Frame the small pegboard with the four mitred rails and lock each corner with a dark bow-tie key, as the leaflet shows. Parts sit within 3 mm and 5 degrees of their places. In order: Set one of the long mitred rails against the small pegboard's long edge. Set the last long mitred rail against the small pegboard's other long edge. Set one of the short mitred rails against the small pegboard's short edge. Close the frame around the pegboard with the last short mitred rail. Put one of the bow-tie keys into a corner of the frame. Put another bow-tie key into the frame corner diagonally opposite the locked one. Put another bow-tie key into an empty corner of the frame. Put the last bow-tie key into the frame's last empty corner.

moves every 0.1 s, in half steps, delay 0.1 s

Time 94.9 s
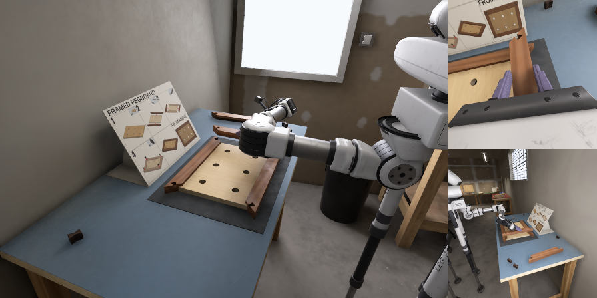C528 R523626526425560529536500593044e527583427

R514530530502502501500
R505524512
R504516502
hold
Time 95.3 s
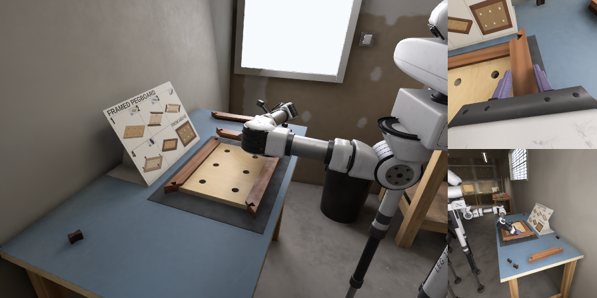C528 R525633532425559530536499593044e529587435

hold
R498498499
R498502499
R499516497
R498530495
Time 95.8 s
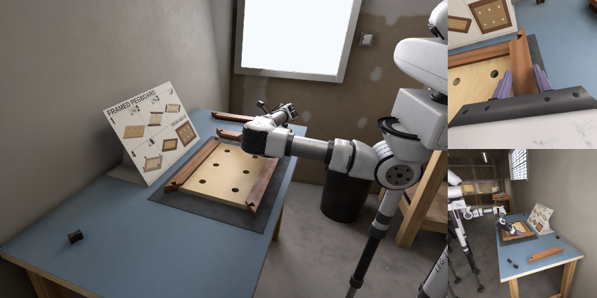C528 R525633532425559530536499593044e529587435

R497530494501500498500
R498524495
R500516496
R500510496
